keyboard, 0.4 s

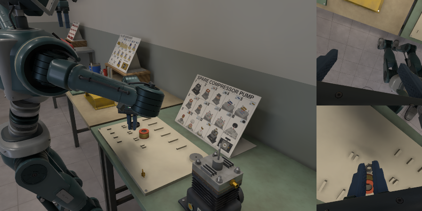R -116 498 896, -1 100 0, -98 -1 19, 12. L -516 93 1309, 0 100 0, 60 0 -80, 110. Base. Camera 605, 0 40 92, 100 0 0

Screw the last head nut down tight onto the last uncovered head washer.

R> d49 r33 s76 q16 x12
